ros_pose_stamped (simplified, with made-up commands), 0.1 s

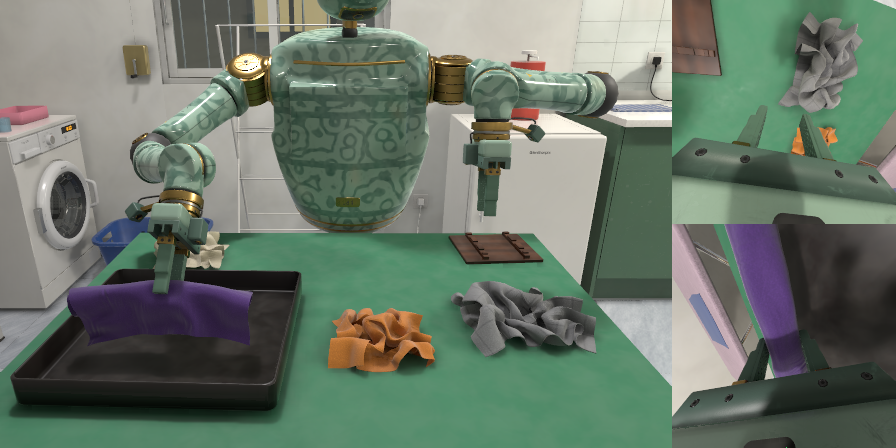R 683 -249 107, 66 0 -75, -75 -1 -66, 42. L 457 267 173, 17 0 -99, 99 0 17, 46. Base. Camera 1364 59 479, -93 -7 -36, -7 100 -1
right_pose: {position: {x: 0.6832, y: -0.2487, z: 0.1074}, orientation: {x: -0.666, y: 0.658, z: -0.251, w: 0.246}}
right_gripper: {position: 0.0422}
left_pose: {position: {x: 0.4571, y: 0.2669, z: 0.1727}, orientation: {x: 0.703, y: 0.706, z: 0.060, w: 0.061}}
left_gripper: {position: 0.0464}
base: {forward: 0.0000, left: 0.0000, turn_left: 0.000}

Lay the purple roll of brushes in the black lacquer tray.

right_pose: {position: {x: 0.6831, y: -0.2487, z: 0.1076}, orientation: {x: -0.666, y: 0.658, z: -0.251, w: 0.246}}
right_gripper: {position: 0.0405}
left_pose: {position: {x: 0.4567, y: 0.2669, z: 0.1726}, orientation: {x: 0.703, y: 0.706, z: 0.060, w: 0.061}}
base: {forward: 0.0002, left: 0.0000, turn_left: 0.000}
